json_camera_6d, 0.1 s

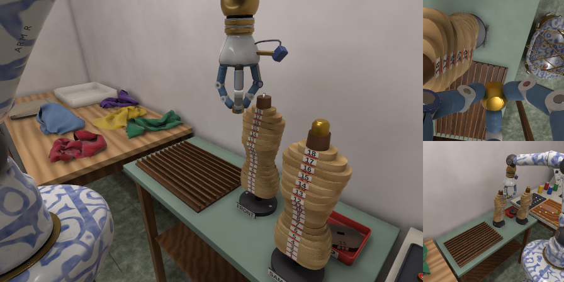R 62 -84 566, 3 89 45, -91 22 -36, 21, tips 0 -18 145, 17 10 145, -16 9 145. Base. Camera 1275, -4 -90 -44
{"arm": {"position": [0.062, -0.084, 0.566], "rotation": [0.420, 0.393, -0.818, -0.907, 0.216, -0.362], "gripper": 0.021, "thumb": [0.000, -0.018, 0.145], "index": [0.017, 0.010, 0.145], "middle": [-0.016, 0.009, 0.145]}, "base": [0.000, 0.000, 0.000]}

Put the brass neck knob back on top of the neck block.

{"arm": {"position": [0.093, -0.124, 0.572], "rotation": [0.529, 0.363, -0.767, -0.848, 0.262, -0.460], "gripper": 0.006, "thumb": [0.000, 0.005, 0.132], "index": [-0.013, -0.008, 0.123], "middle": [0.014, -0.007, 0.123]}, "base": [0.000, 0.000, 0.000]}
